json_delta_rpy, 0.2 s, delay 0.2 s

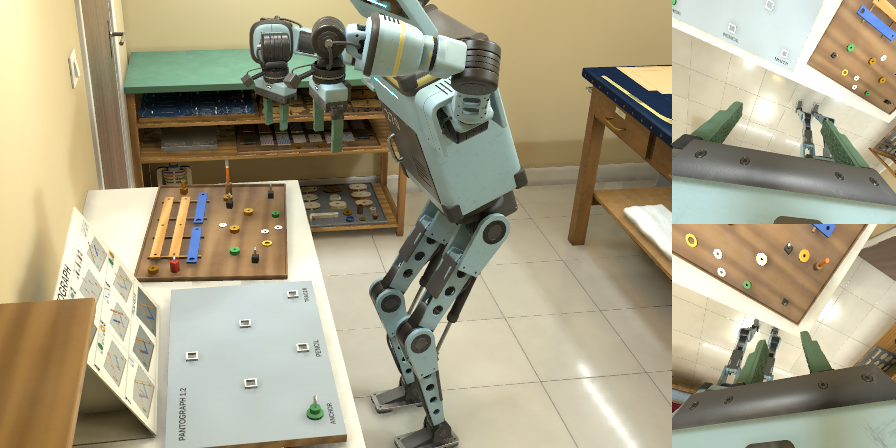R 431 -84 226, 0 -1 -100, 48 -88 1, 46. L 452 418 389, 0 0 -100, 0 -100 0, 110. Base. Camera 968 1984 1067, -29 -83 -47, -95 32 1

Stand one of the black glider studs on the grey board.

{"right": {"position": {"x": 6.4, "y": 0.0, "z": -45.5}, "rotation": {"roll": 0.0, "pitch": 0.0, "yaw": 14.7}, "grip": 0.26}}
